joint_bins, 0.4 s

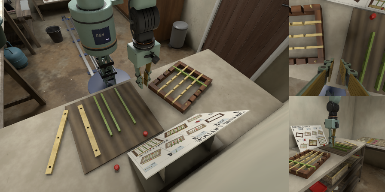R joints -3 44 121 3 15 -5, 682 38 104, 1 1 -100, 9 -100 -1, 22. Torso joints 222. Camera 1128 -228 680, -51 32 -80, 49 87 3

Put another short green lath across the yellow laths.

157 131 125 127 129 112 32 128
